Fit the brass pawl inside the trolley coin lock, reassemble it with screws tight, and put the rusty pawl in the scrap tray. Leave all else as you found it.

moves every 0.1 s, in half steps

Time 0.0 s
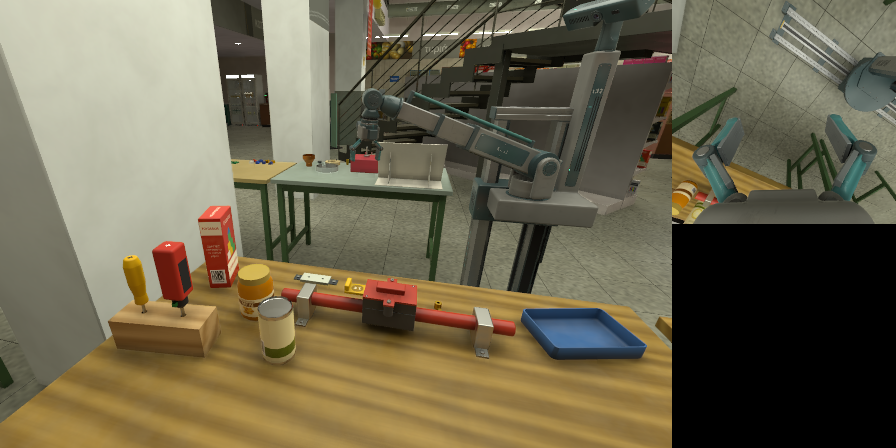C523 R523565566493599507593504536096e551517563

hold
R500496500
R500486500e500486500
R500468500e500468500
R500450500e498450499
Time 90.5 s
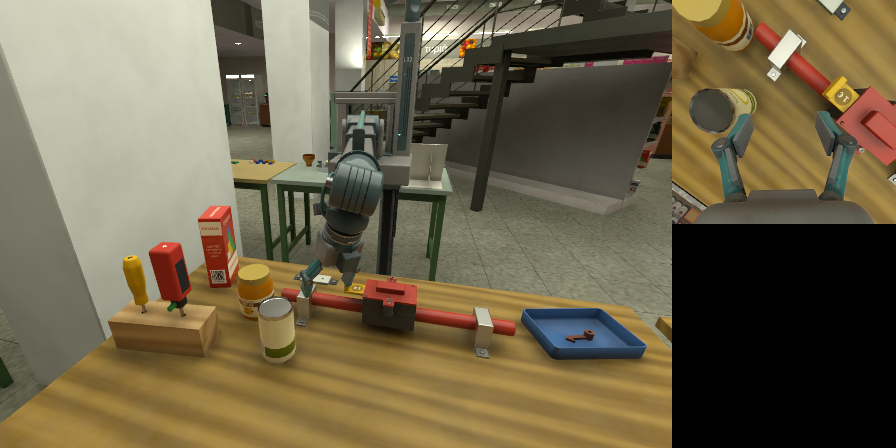C523 R490589383476592530584505553077e506537390

R353490486537424535500
R355490487535424539500
R354492485531424543500
R356490486526424543500
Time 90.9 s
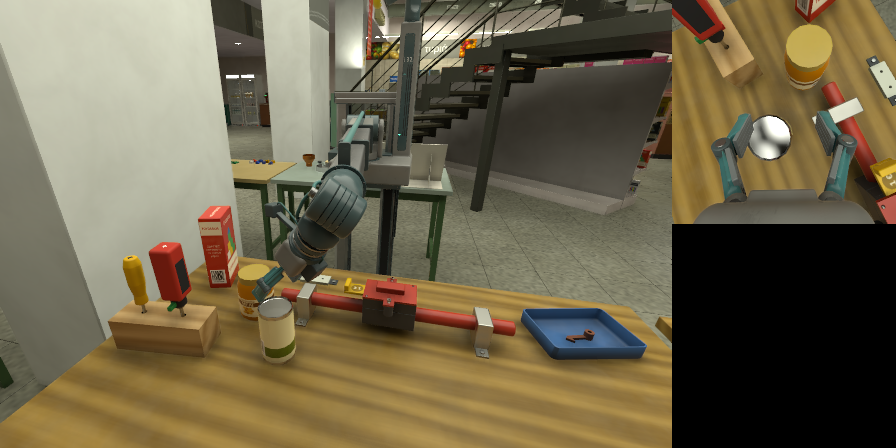C523 R466587380445578530553504584077e499543388

R364490484523428544500
R377492484519434539500
R410510487515450530500
R444524493508468518500
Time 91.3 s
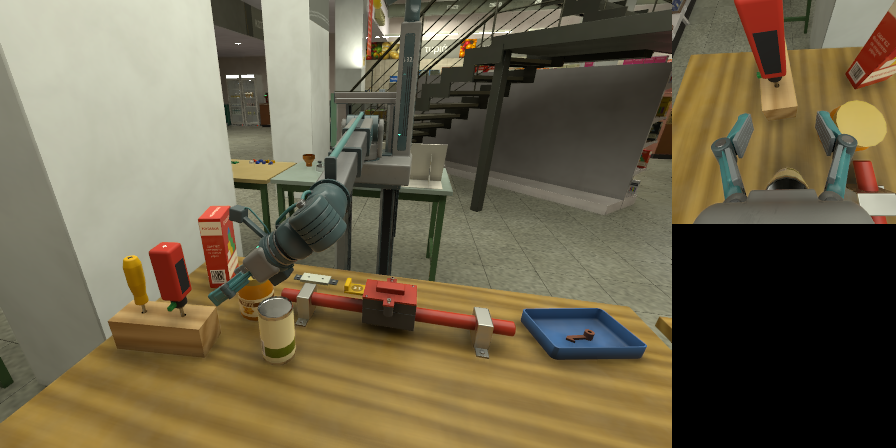C523 R447586378424563516522501598077e493550395

R476524498503484511500
R492516498
R498506499
hold
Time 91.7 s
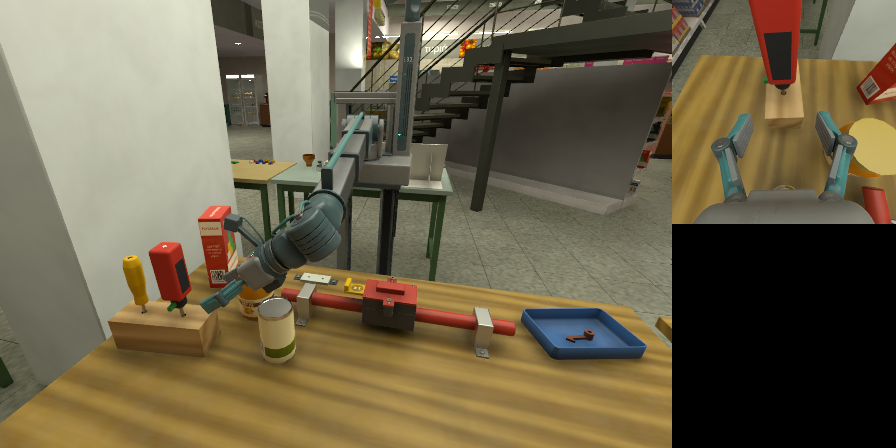C523 R442590378419557510512500599077e492555397

hold
R491502499503504499500
R479504497508510498500
R459510495515518497500
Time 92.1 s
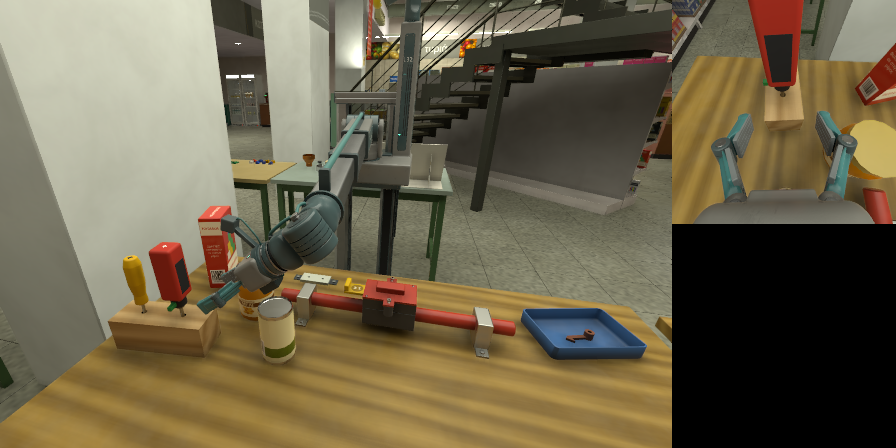C523 R440590377419557513514498599077e491555395

R444512493518524497500
R433516496520526498500
R430514501517524498500
R438514508512516500500
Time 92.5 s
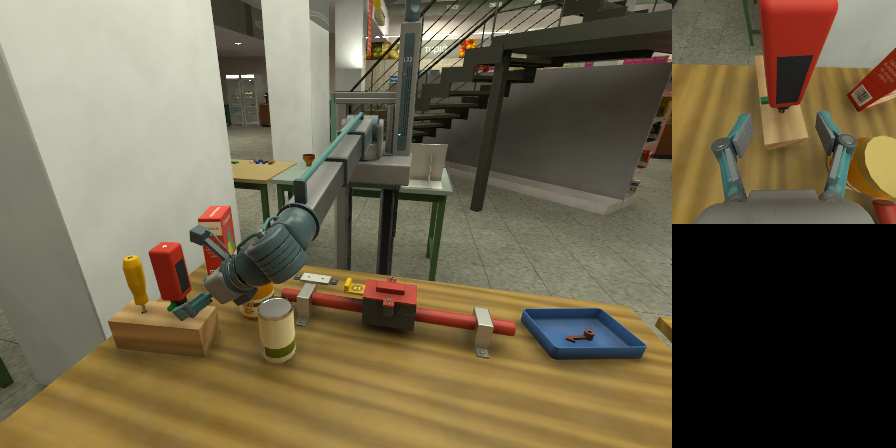C523 R431592377423556528526488596077e480558385

R449510512
R468506511503504499500
hold
hold
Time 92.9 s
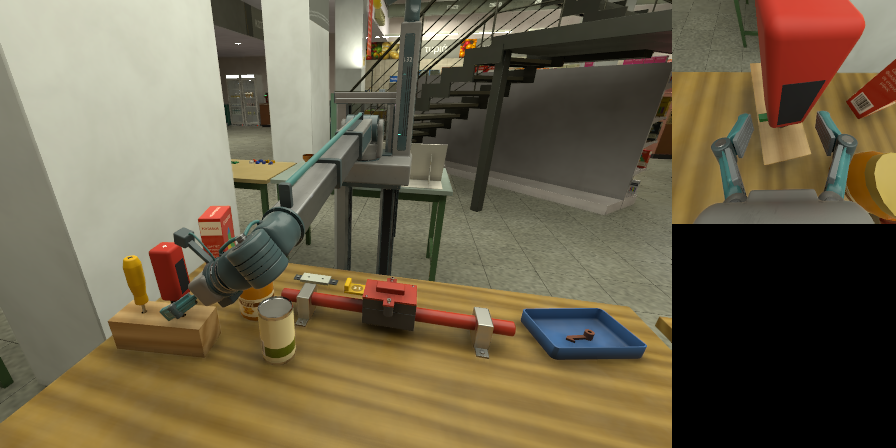C523 R424593378424556533530485594077e473559384

R500500500500500500469
R500500500
hold
hold
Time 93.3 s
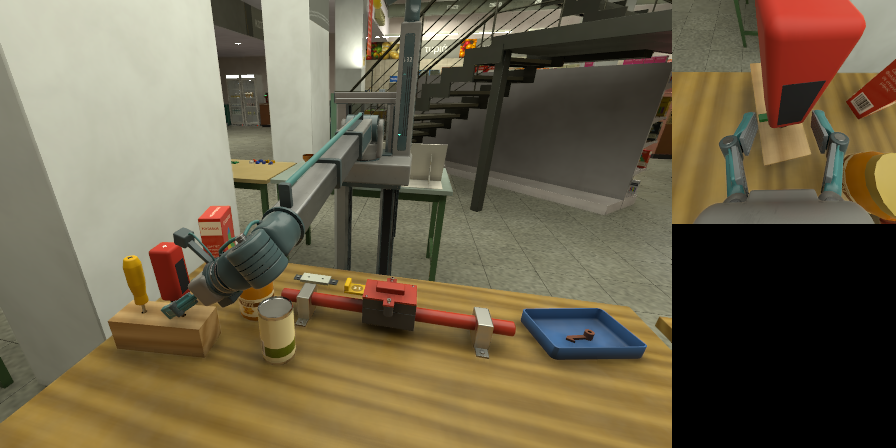C523 R424593378424556533530485594061e473559384

hold
hold
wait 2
R498502499500500500524
hold
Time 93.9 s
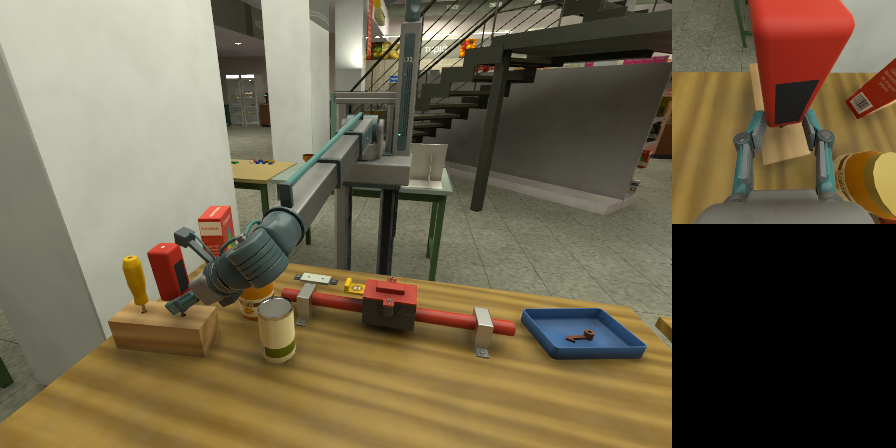C523 R425593379424556533530485594046e473559384

hold
hold
hold
hold
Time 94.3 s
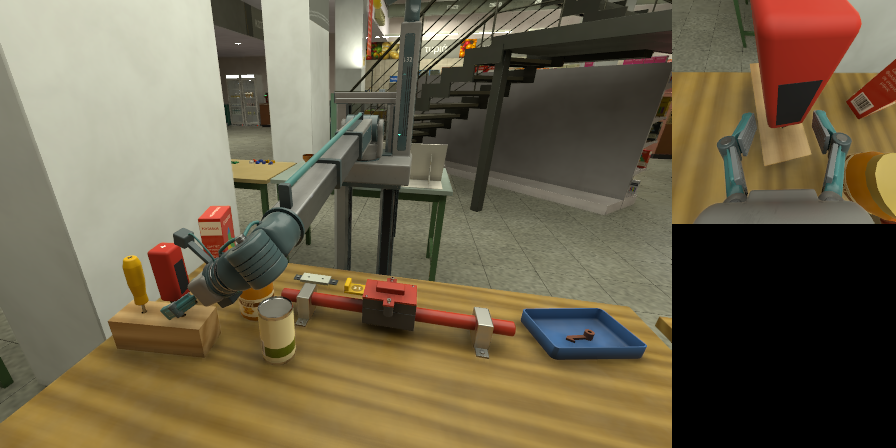C523 R424593378424556533530485594070e473560384

hold
hold
R497492501496496495500
R497482501492492491500
R494468503484486484497
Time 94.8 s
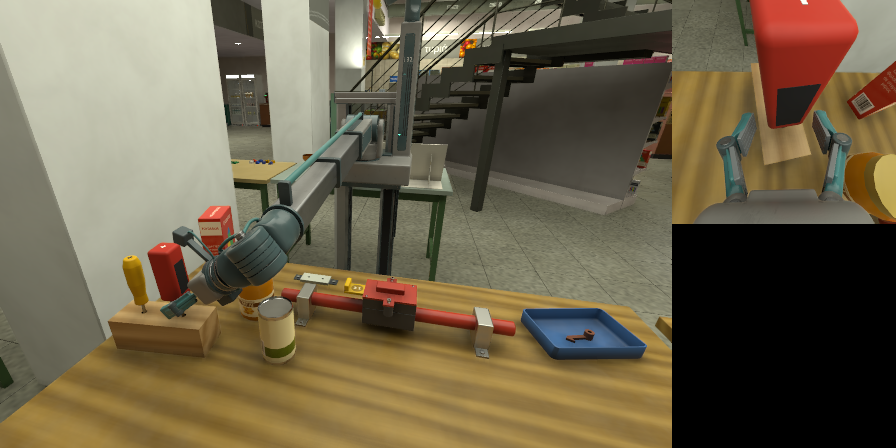C523 R424593378424558531529486595070e472558385

R494458503478482478500
R491454504478480471500
R491456504476480465500
R492460502479484460500
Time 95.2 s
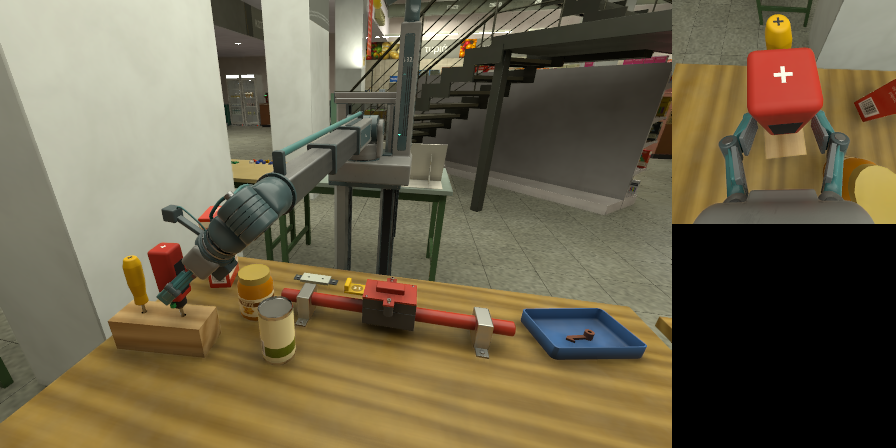C523 R423586379432571516517494598067e468545394

R492468502483490458500
R493474500487494455500
R494480499492498454500
R493482500493498452500
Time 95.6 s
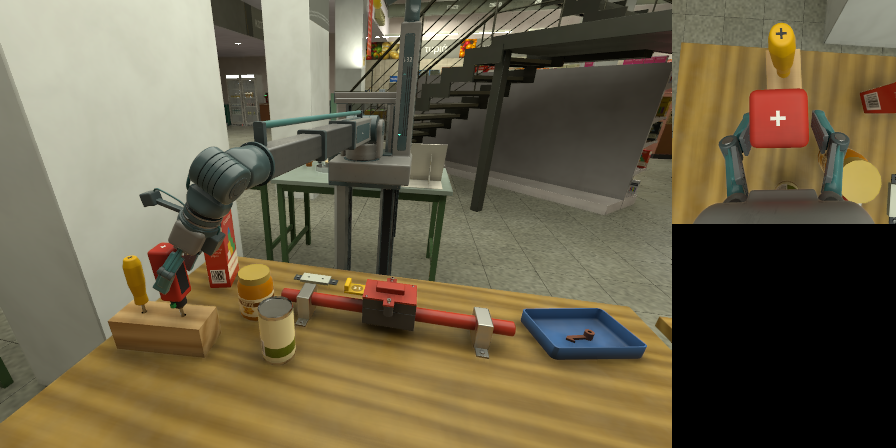C523 R422581379451587506512499599067e457532400

R495484501495500453500
R495484501495500453500
R496482500495500453500
R496484500495500453500
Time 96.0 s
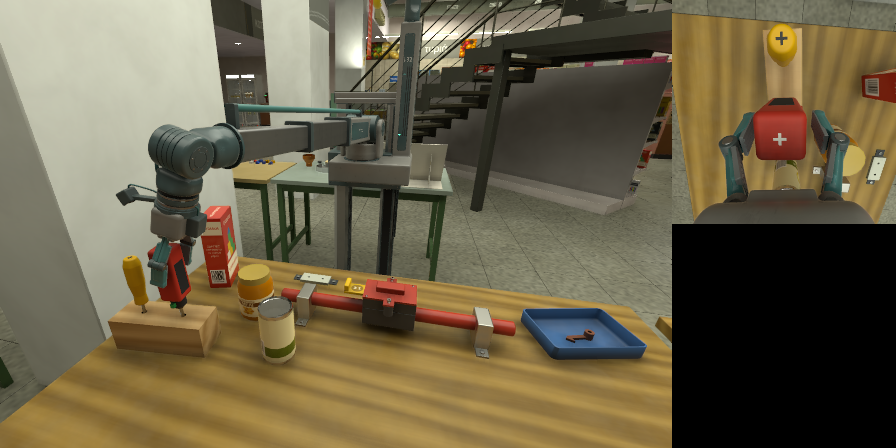C523 R421578379475597504512499599067e444525401

R495484501496500456500
R496488500496500463500
R496490500497500473500
R498494499
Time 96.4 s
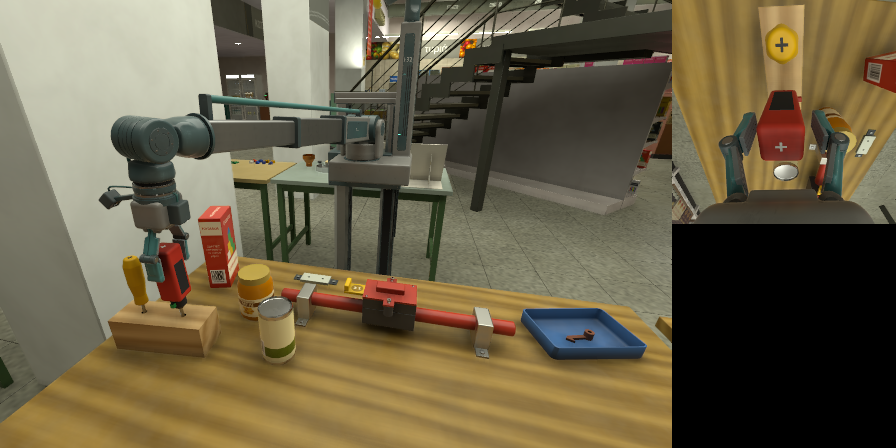C523 R420576379497600501511499599067e432521402

R500496500500500493500
hold
R500500500
hold
hold
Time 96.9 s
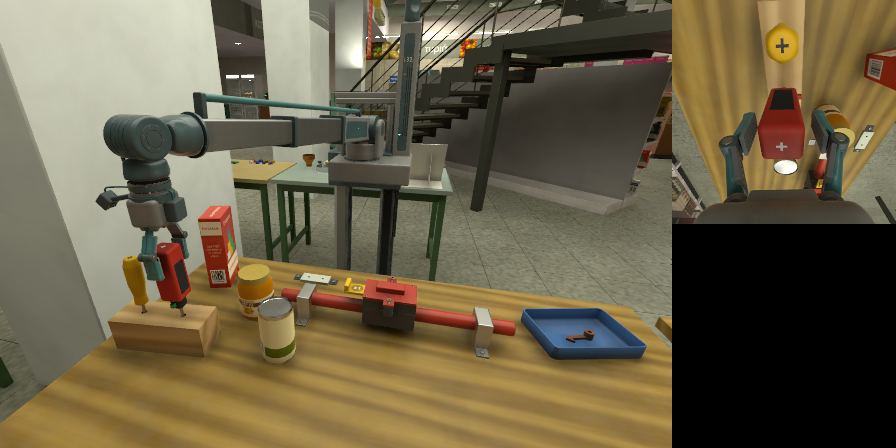C523 R420576379500600501511499599067e430521402

hold
R498500499502502497500
R498502496503502495460
R498502496503502495460
R499502497502502497460
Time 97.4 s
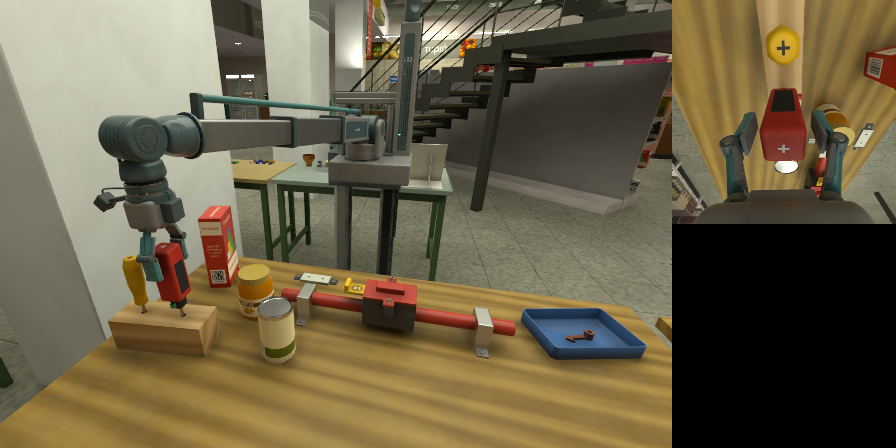C523 R420576379502600502512498599066e428521401

R500500500503502499460
R500500500502500501460
R500500500500500500460
R500500500500500500490
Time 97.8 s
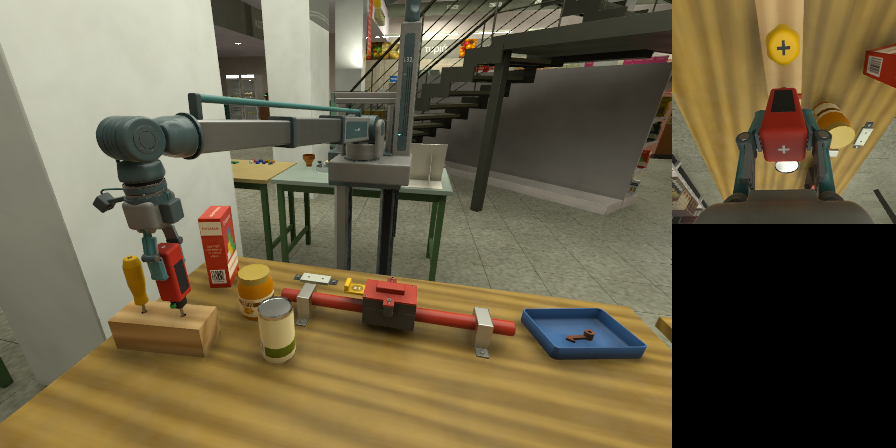C523 R420576379503600503513497599042e428521400

R500500500500500500490
R500496500502500501490
R500480500
R500454500
R500416500
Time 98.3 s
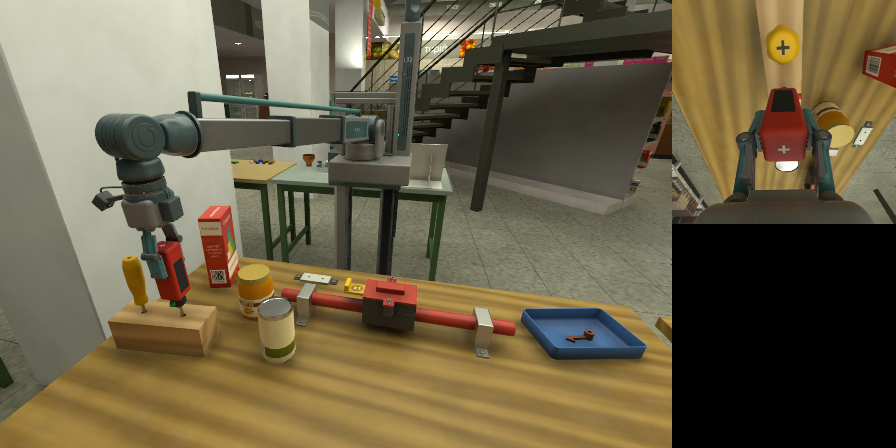C523 R420575379503600503513497599041e428519400

R503384502
R518360506
R540356511
R585388521
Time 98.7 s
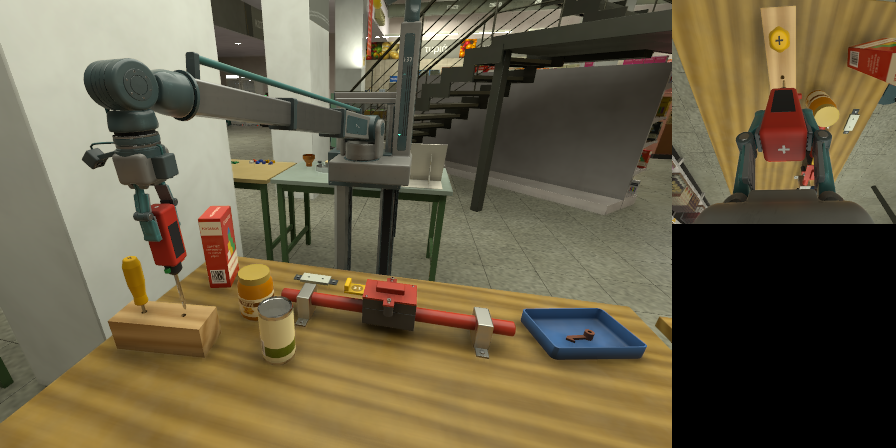C523 R422554379503600503513497599041e430501400

R625434531497500501500
R656474537
R669492540
R669496543499498502500
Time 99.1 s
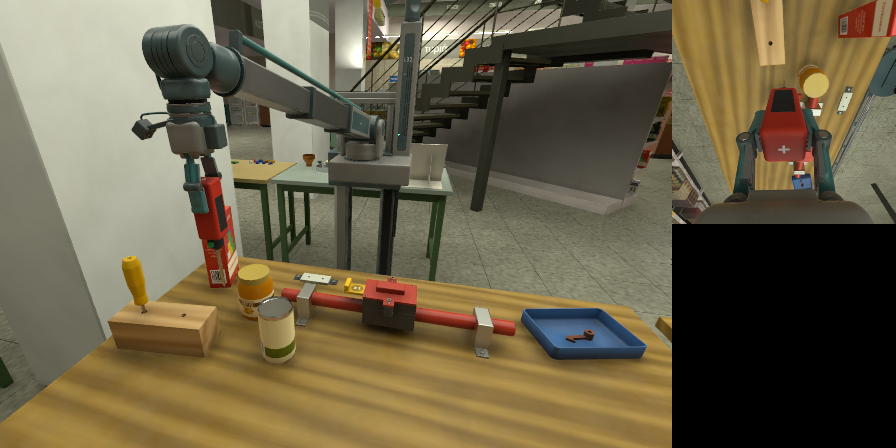C523 R444546385502600502513498599041e451494407

R668496542
R668498542
R670498541
R670498541498500499500
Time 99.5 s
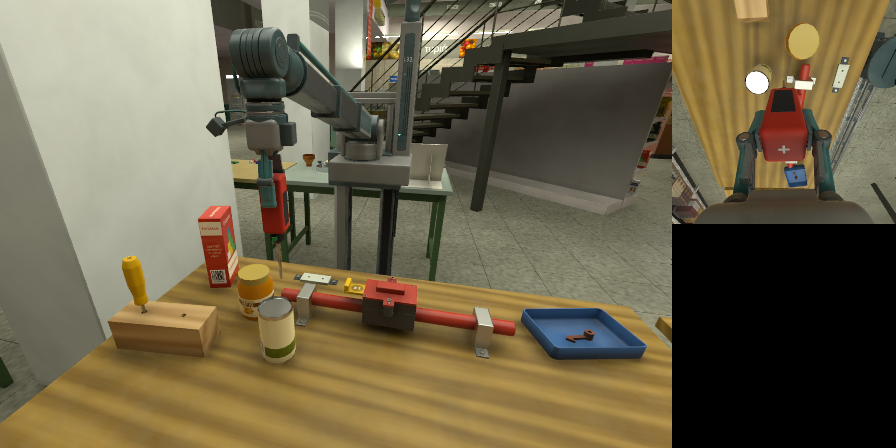C523 R472546391501600502512498599041e477494414

R670498541
R669498543497500501500
R668498542
R668496542
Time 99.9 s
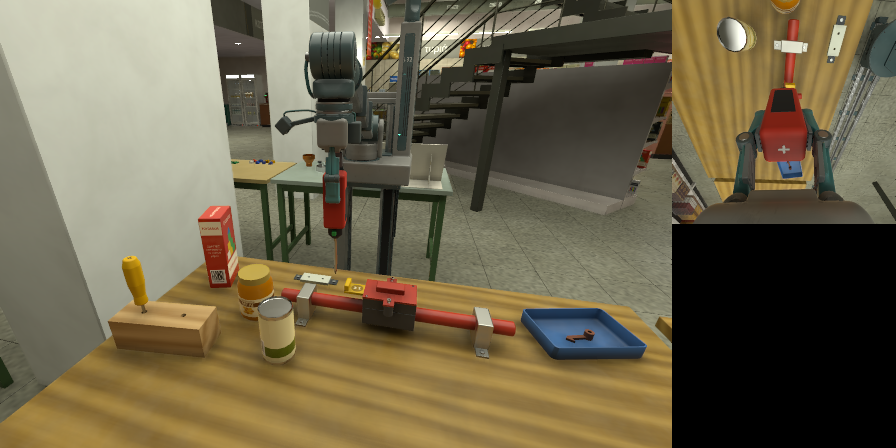C523 R497546397501600501512499599041e502494422

R663498539
R642504534500498500500
R613514528
R571526518
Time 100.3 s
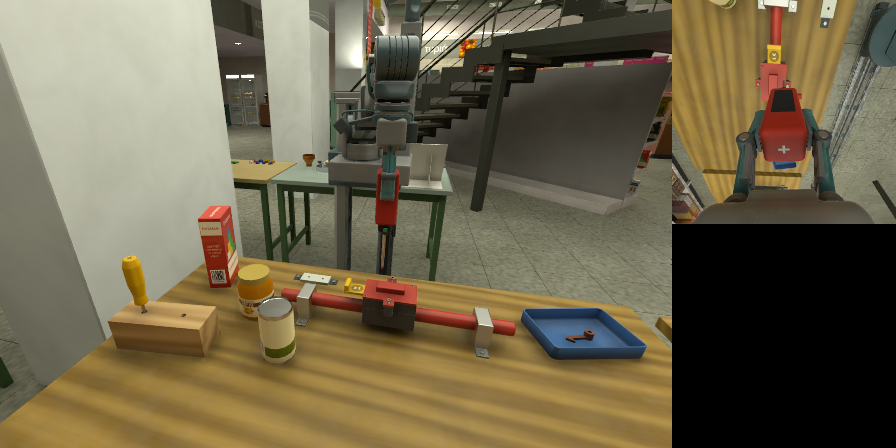C523 R524547404500600500511500599041e524495428

R536534509
R512528503
hold
hold
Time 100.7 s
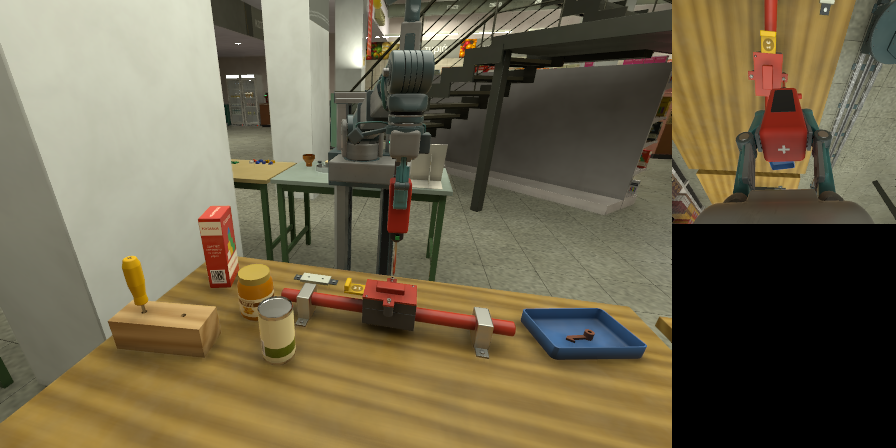C523 R529552405500600500511500599041e528500429

hold
hold
R497498501
R496498500
hold
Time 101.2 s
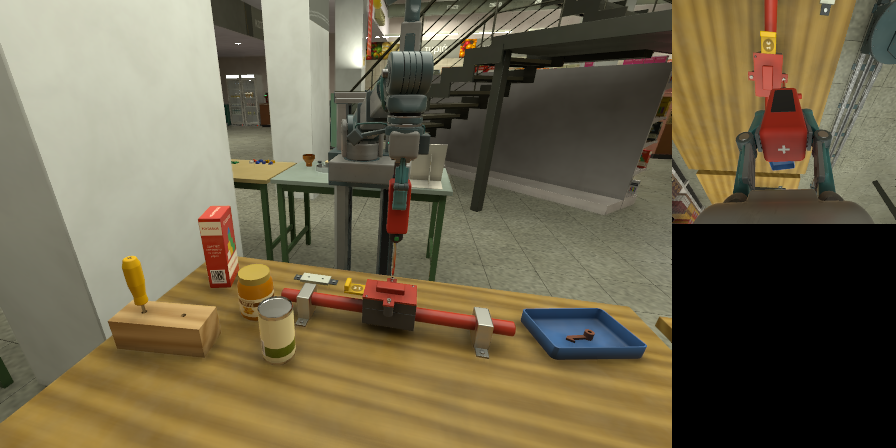C523 R529552405500600500511500599041e528500429

hold
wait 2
R500500500
R500506500
R500510500
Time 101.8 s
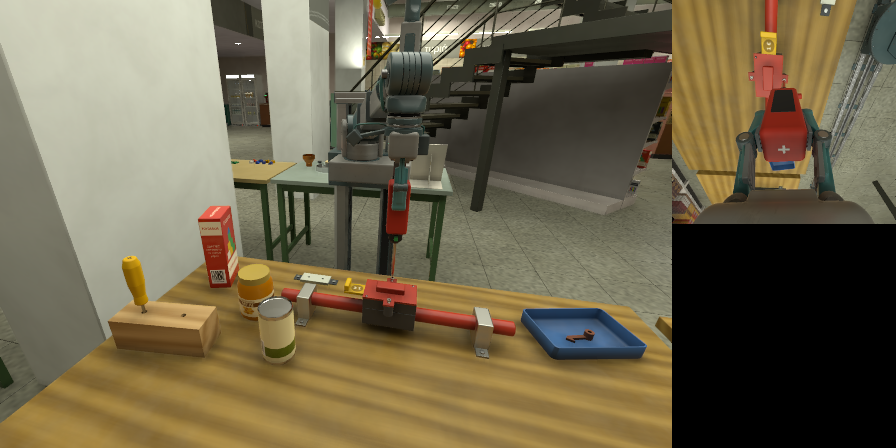C523 R528552405500600500511500599041e528500429

R499514502
R499514502
R499518502
R500520500
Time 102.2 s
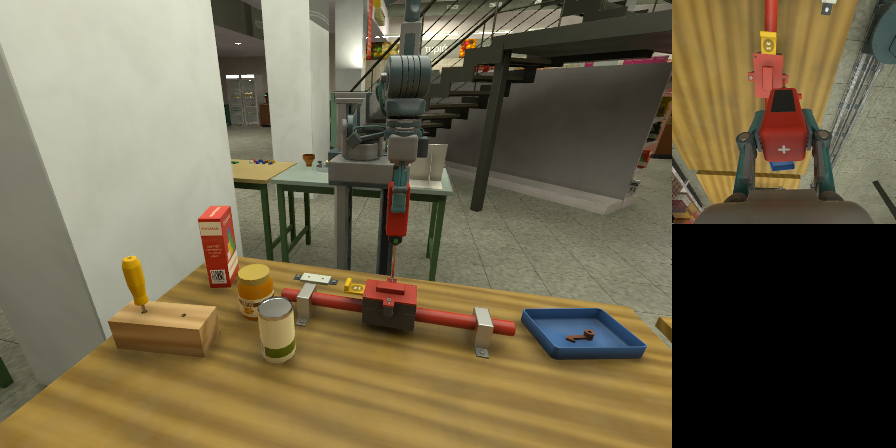C523 R528553405501600500511500599041e527502429

hold
R501522498
hold
hold
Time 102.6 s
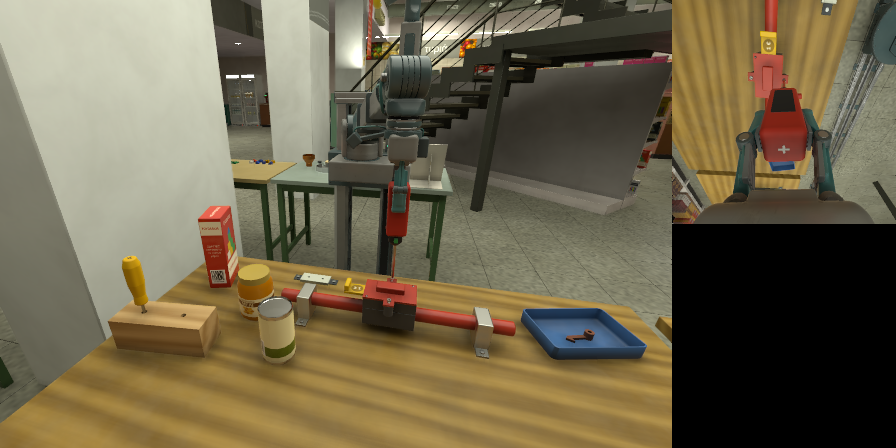C523 R528553405500600499511501599042e528502429

hold
R499524497
hold
hold
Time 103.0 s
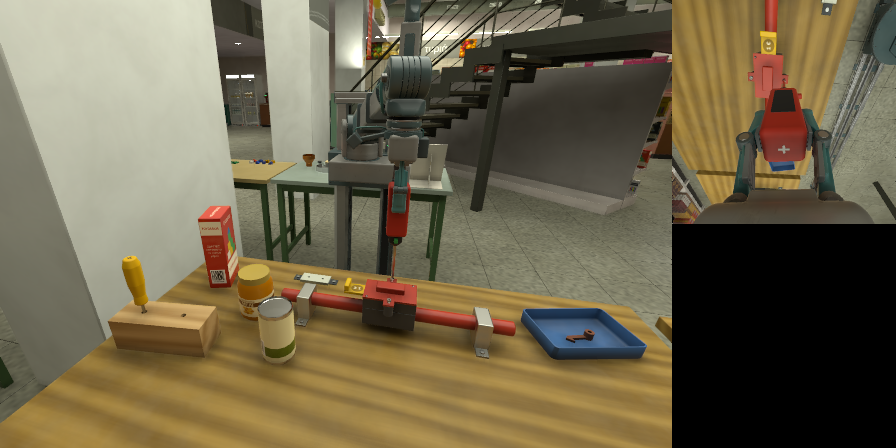C523 R529553405500600499511500599042e528502429

R499522497
hold
hold
hold
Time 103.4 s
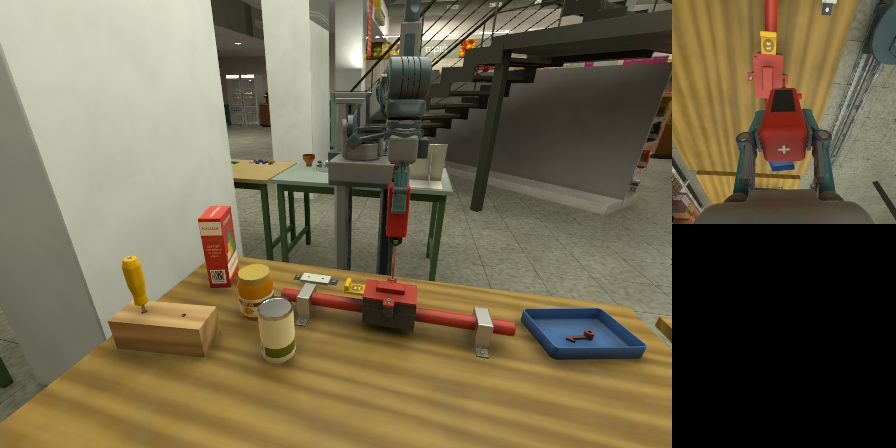C523 R528554405500600500511500599042e528502429

R500522500
hold
R500524500
hold
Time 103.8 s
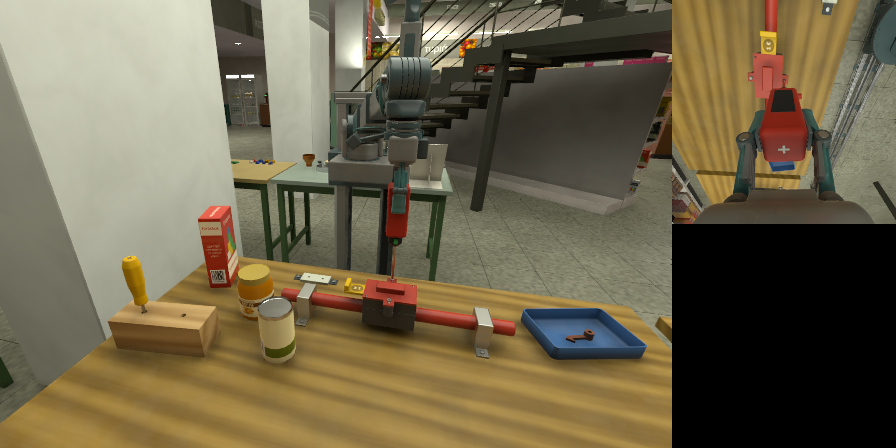C523 R528554405500600499511501599042e528502430

R499522497
R499522497
hold
R499524497
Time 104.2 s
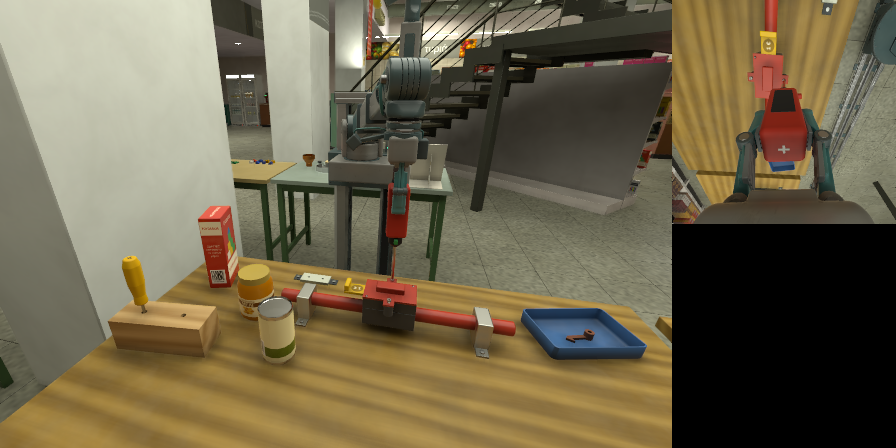C523 R528554405501600499511500599042e528502429

hold
hold
hold
hold
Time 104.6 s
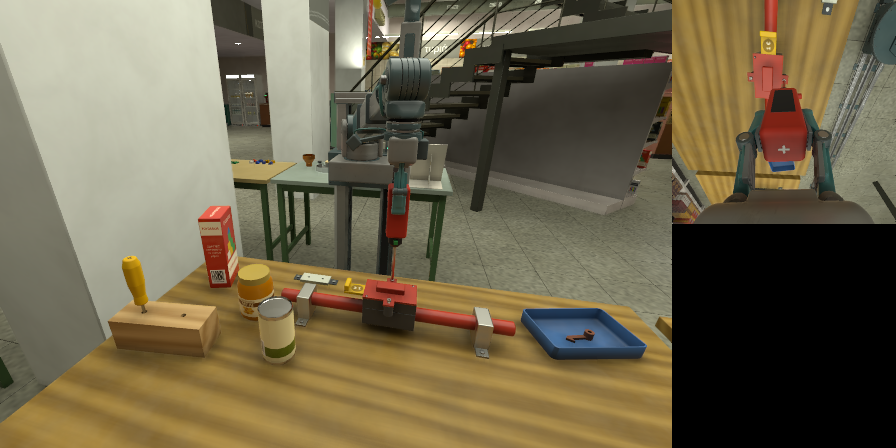C523 R528554405501600500511500599042e527503429

hold
R500522500
hold
hold
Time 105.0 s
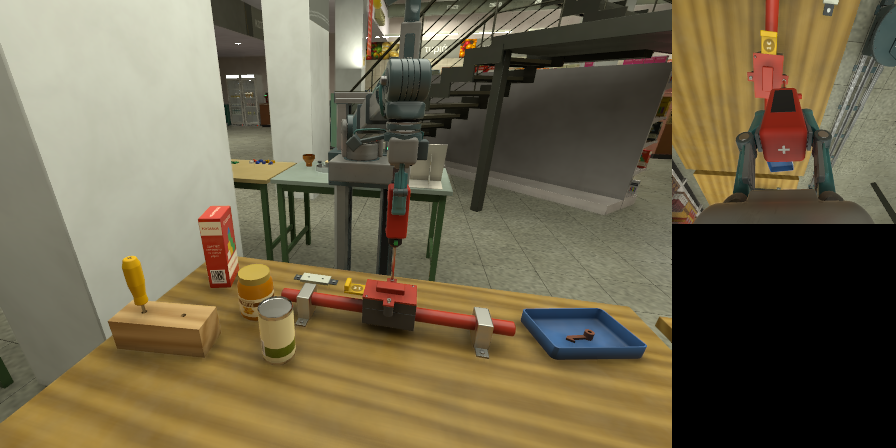C523 R528554405500600499509501600042e528503429

R499524497
hold
hold
hold
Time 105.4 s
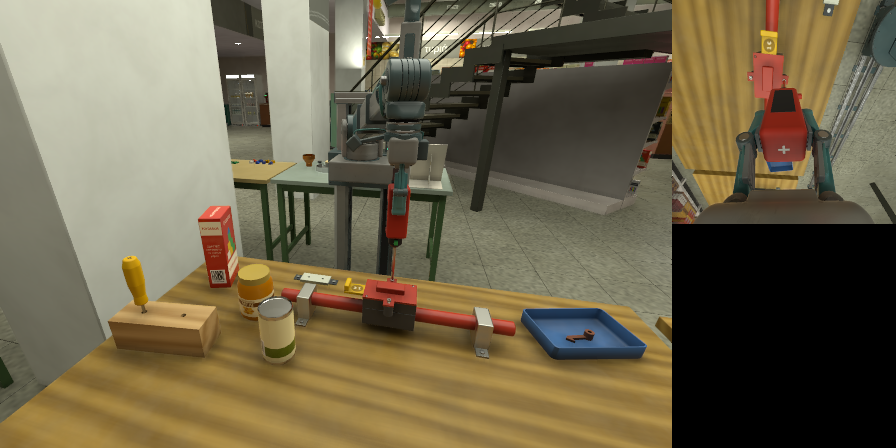C523 R528554405501600500509500600042e527503429

R500522500
hold
hold
hold
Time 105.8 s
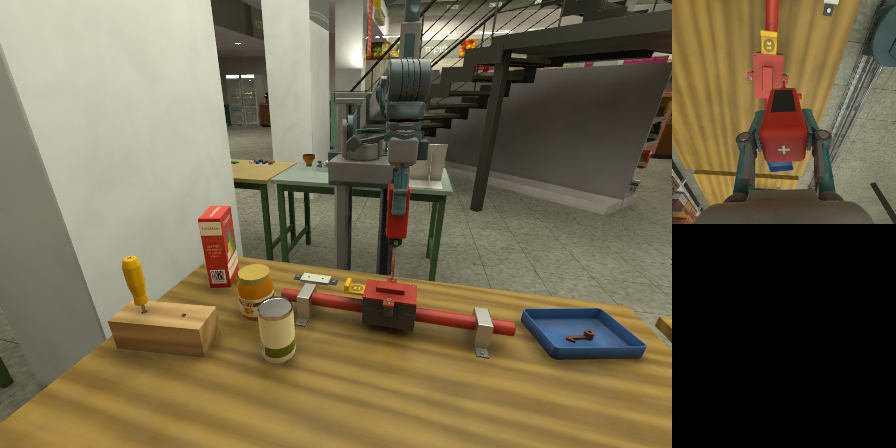C523 R528554405500600499509501600042e528503429

hold
hold
R499524497
R499526497502504501500
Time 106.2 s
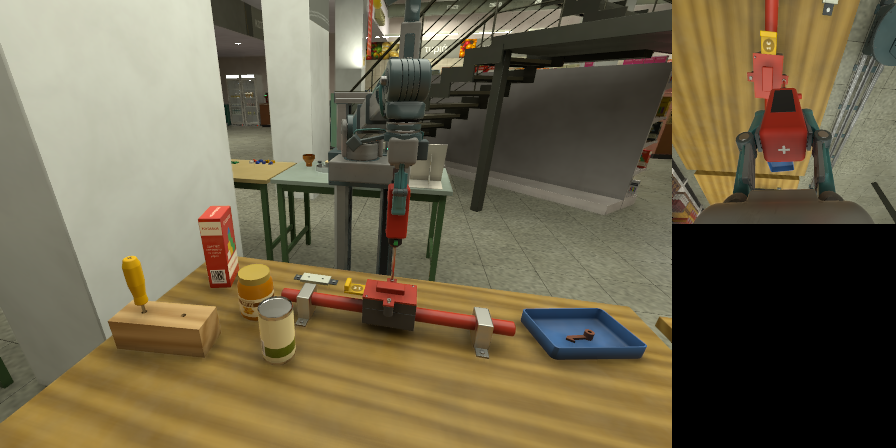C523 R528554405501600499510500599042e528503429

hold
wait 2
R499516497502500501500
R499506497502498501500
R499498497
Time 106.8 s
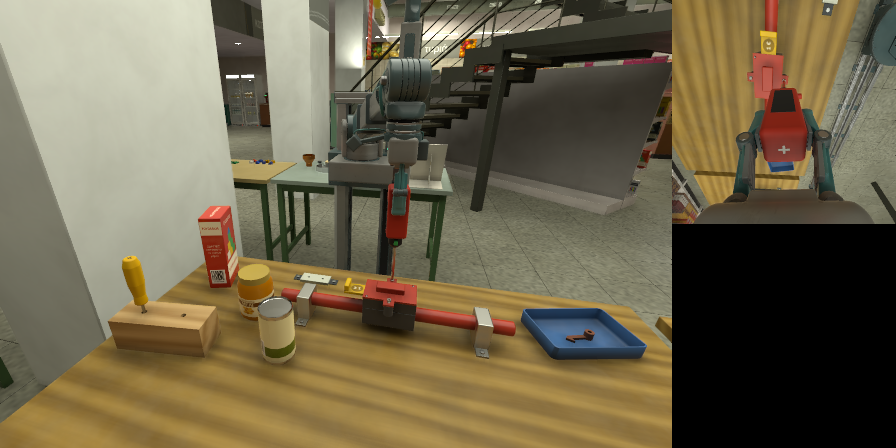C523 R528554405501600500510500600042e528503429

R499488495
R496474486499502502500
R492460470499506502500
R487464442
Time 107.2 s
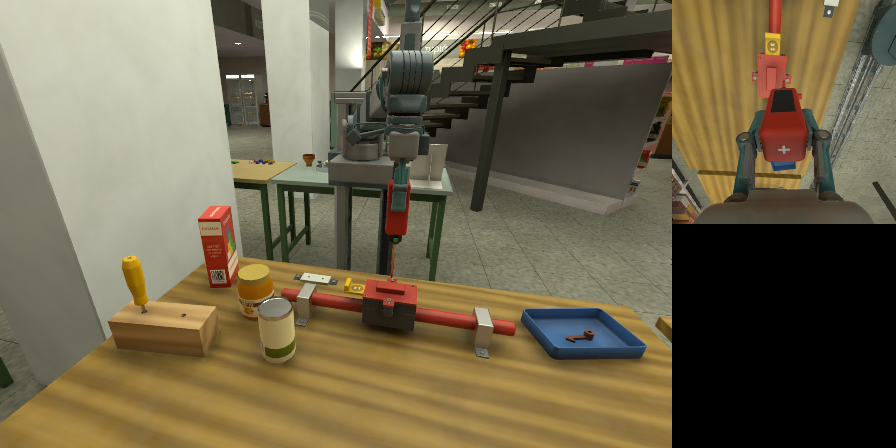C523 R528552403500600500511500599041e527500427

R482478416500504500500
R479494405
R479502412
R486510441
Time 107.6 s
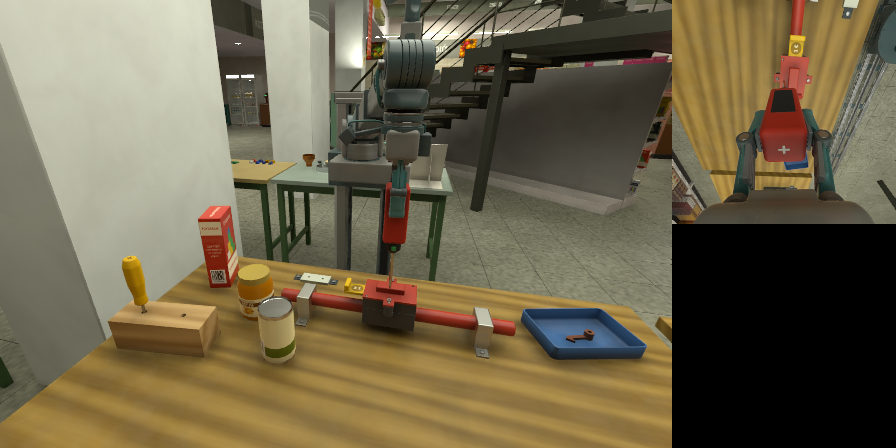C523 R524550387500600501512500599041e525498413

R493516468
R497516489
hold
hold
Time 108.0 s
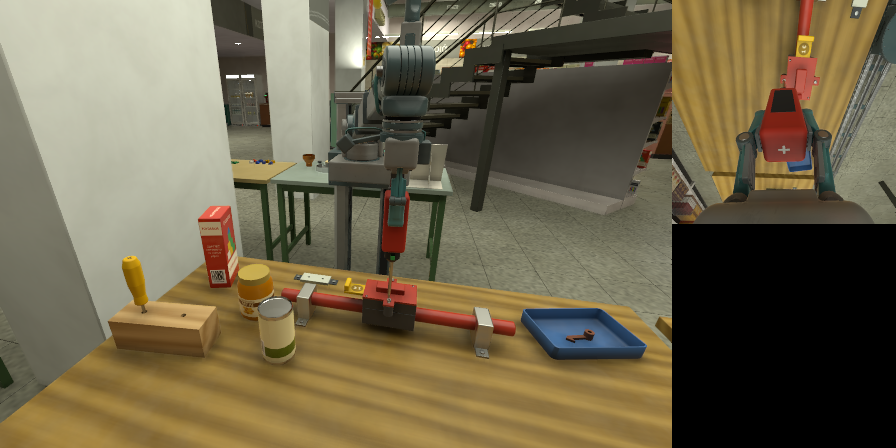C523 R524552385500600500512500599041e524500409

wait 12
R502500501
R503506502
R503512502
R502514501
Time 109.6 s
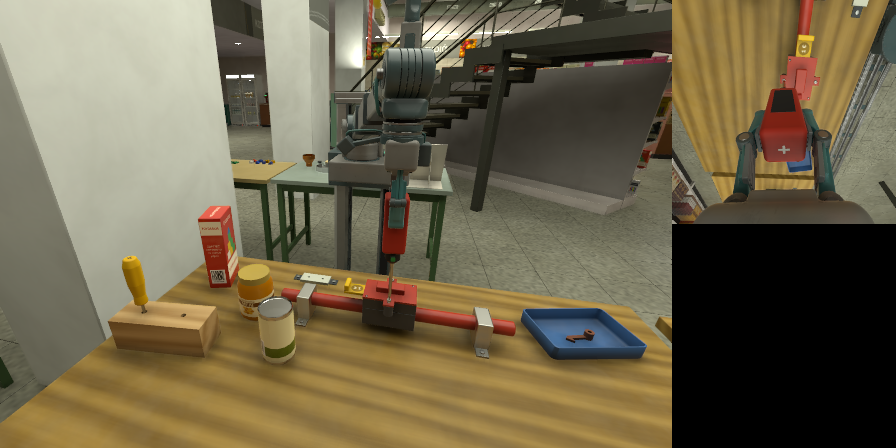C523 R524553385500600500512500599041e524501409

R502514501
R502518501
R500520500
R500522500
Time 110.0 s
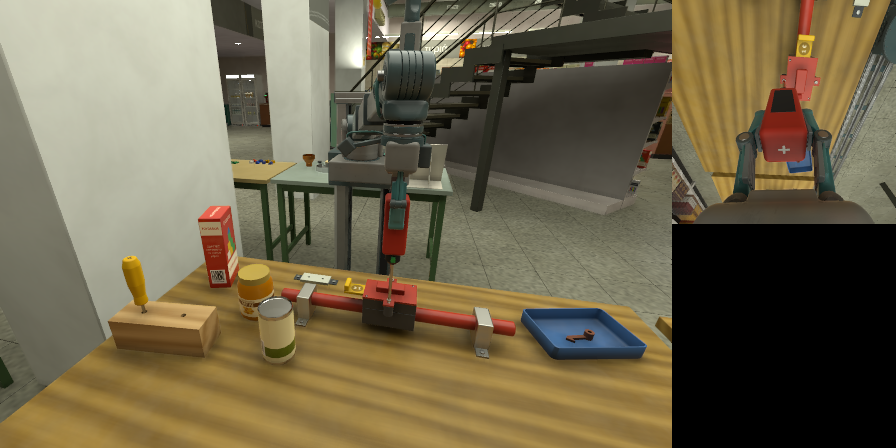C523 R524553385499600499512501599041e524501410

hold
R501524498
hold
hold
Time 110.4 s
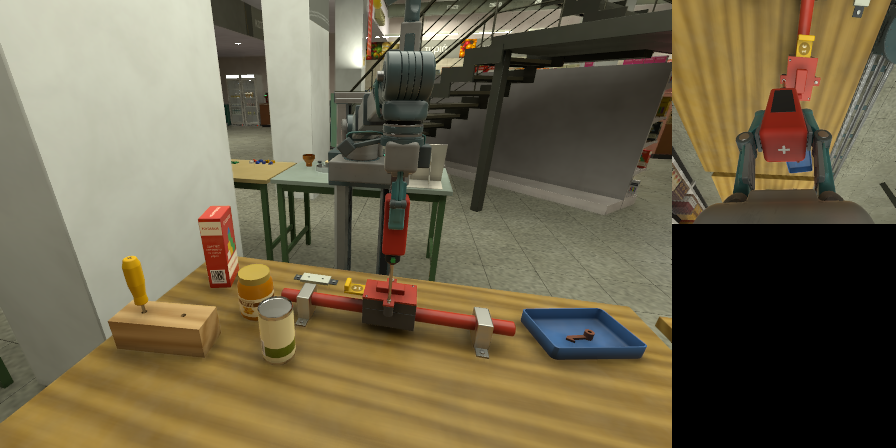C523 R524554385500600499512501599042e524502410

hold
hold
R501524498
hold
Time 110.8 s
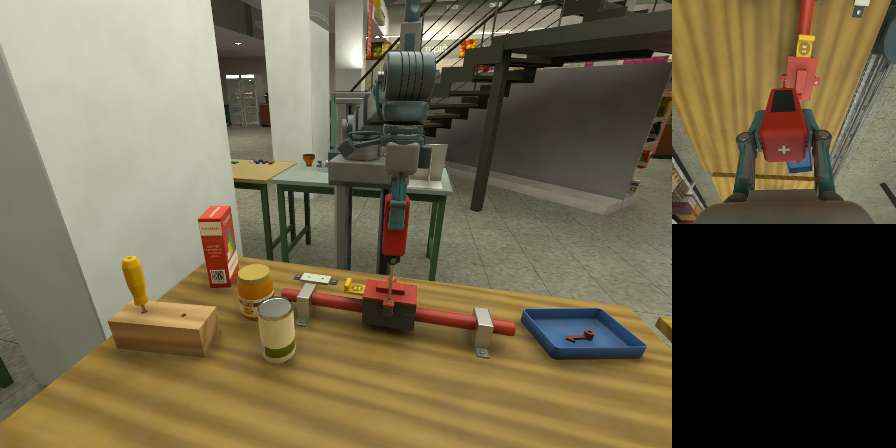C523 R524554385499600499512501599042e524502410

R501524498
hold
hold
R498524499
